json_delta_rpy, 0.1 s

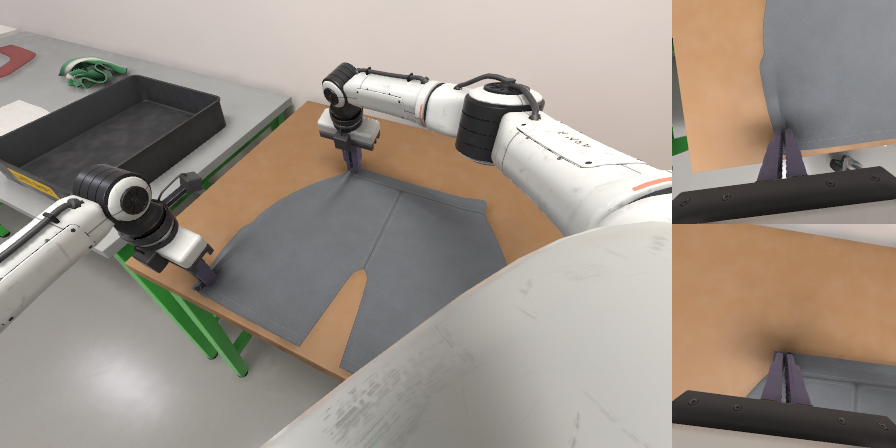R 633 -461 818, 15 -27 -95, -88 -47 0, 6. L 536 -28 816, 8 -16 -98, -89 -47 0, 6. Base. Head -36 49. Camera 132 -45 1329, 54 -38 -75, -58 -81 0

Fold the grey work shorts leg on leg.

{"right": {"position": {"x": -0.8, "y": -0.4, "z": 0.0}, "rotation": {"roll": 0.1, "pitch": -0.2, "yaw": -0.2}}, "left": {"position": {"x": -1.1, "y": -0.2, "z": 0.0}}}
